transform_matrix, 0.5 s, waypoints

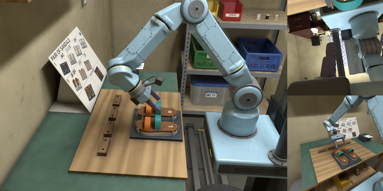R 411 134 154, -69 0 -72, 0 -100 0, 66. Camera 412 987 718, 5 -86 -52, -100 -6 2
matrix: 0.720 0.001 -0.694 0.411 0.000 -1.000 -0.002 0.134 -0.694 0.002 -0.720 0.154; gripper: 0.066

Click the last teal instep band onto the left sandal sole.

matrix: 0.919 0.000 -0.394 0.413 -0.001 -1.000 -0.002 0.133 -0.394 0.002 -0.919 0.179
